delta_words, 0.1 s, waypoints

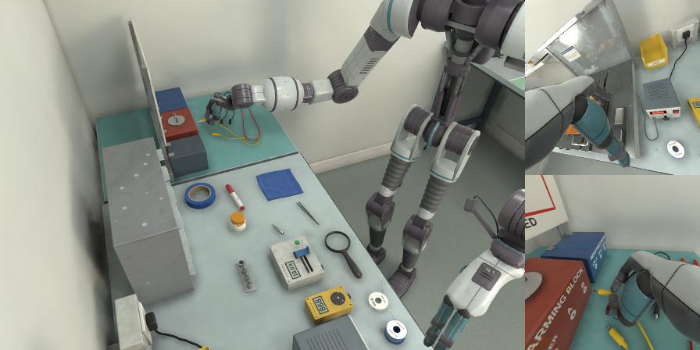R -265 1050 1460, -54 83 -14, -25 0 97, 0, tips 24 44 134, 27 68 136, 9 55 78. L 363 768 388, 0 100 0, 70 0 71, 119, tips 21 13 152, 30 -130 154, 6 -130 154. Base. Camera 1088, -1 69 73, 100 2 0

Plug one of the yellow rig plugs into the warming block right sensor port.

R left 6 down 1 near 1t500506497i501494496m500500500 L right 0 B500500500
